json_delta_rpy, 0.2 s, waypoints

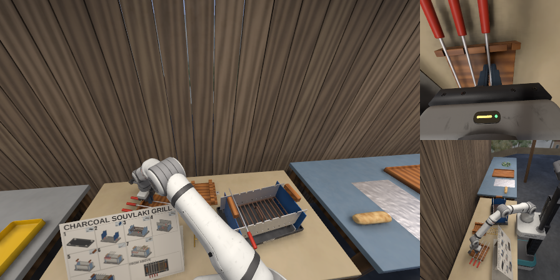R 565 455 28, 0 0 -100, 97 -26 0, 5. Base. Camera 13 142 799, 84 -8 -54, -9 -100 0

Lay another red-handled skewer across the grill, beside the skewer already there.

{"arm": {"position": {"x": -0.9, "y": -0.8, "z": 14.7}, "grip": 0.00}, "base": {"forward": 0.1, "left": 0.0, "turn_left": 0.0}}
